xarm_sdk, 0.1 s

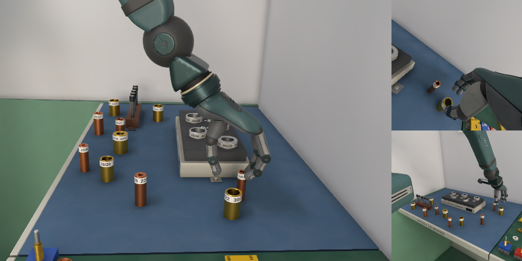R 607 -349 88, 0 0 -100, 83 -56 0, 38, tips 15 20 124, 24 73 125, 6 73 125. Camera 284 -807 356, 45 83 -34, 89 -46 5
arm.set_servo_cartesian([606.5, -348.9, 87.7, -179.9, 0.0, 56.1])
arm.set_gripper_position(339)
arm.move_thumb(15.1, 19.8, 124.0)
arm.move_index(23.8, 73.1, 125.1)
arm.move_middle(6.4, 73.1, 125.2)

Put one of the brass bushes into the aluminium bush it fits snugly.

arm.set_servo_cartesian([603.2, -353.8, 86.9, -179.9, -0.1, 55.8])
arm.set_gripper_position(336)
arm.move_thumb(14.9, 20.4, 123.6)
arm.move_index(23.8, 73.0, 125.1)
arm.move_middle(6.4, 72.6, 125.3)
